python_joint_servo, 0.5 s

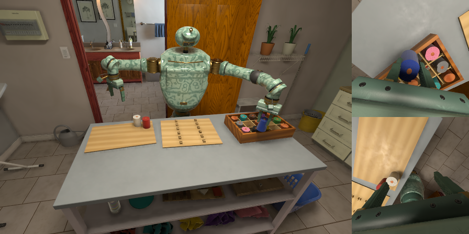R joints 98 89 -72 116 -131 132 -161, 372 -449 1033, -1 0 -100, -65 -76 1, 110. L joints 95 52 -76 68 126 -122 15, 578 425 980, 0 0 -100, -68 -73 0, 39. Torso joints 281. Base. Camera 1346 -117 1492, -85 4 -53, 3 100 2
right.servo_j([1.702, 1.557, -1.259, 2.023, -2.291, 2.308, -2.802])
right.gripper.move(0.110)
left.servo_j([1.660, 0.909, -1.326, 1.190, 2.191, -2.130, 0.255])
left.gripper.move(0.039)
torso.move(0.281)
base.move(0.000, 0.000, 0.000)

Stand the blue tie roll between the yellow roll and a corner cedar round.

right.servo_j([1.700, 1.561, -1.261, 2.017, -2.287, 2.300, -2.805])
left.servo_j([1.663, 0.905, -1.328, 1.192, 2.192, -2.133, 0.262])
base.move(-0.014, 0.069, 0.126)
